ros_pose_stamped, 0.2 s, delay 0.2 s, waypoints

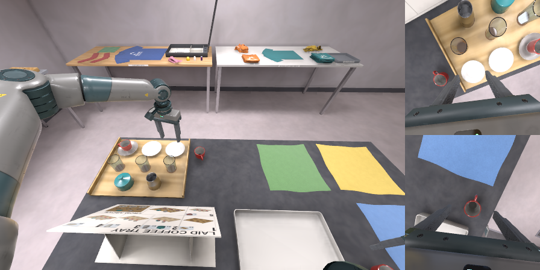R 121 -581 83, 0 0 -100, -99 -13 0, 128. L 661 123 138, 0 0 -100, 34 94 0, 78. Base. Camera 144 -15 680, 70 -3 -72, -5 -100 -1
right_pose: {position: {x: 0.1212, y: -0.5815, z: 0.0834}, orientation: {x: -0.752, y: 0.659, z: 0.000, w: 0.000}}
right_gripper: {position: 0.1280}
left_pose: {position: {x: 0.6609, y: 0.1231, z: 0.1378}, orientation: {x: -0.175, y: -0.985, z: 0.000, w: 0.001}}
left_gripper: {position: 0.0782}
base: {forward: 0.0000, left: 0.0000, turn_left: 0.000}

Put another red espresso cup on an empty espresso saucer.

right_pose: {position: {x: 0.1210, y: -0.5812, z: 0.0828}, orientation: {x: -0.752, y: 0.659, z: 0.000, w: 0.000}}
left_pose: {position: {x: 0.6520, y: 0.0805, z: 0.1392}, orientation: {x: -0.076, y: -0.997, z: 0.000, w: 0.002}}
left_gripper: {position: 0.0790}
base: {forward: 0.0007, left: 0.0001, turn_left: -0.001}
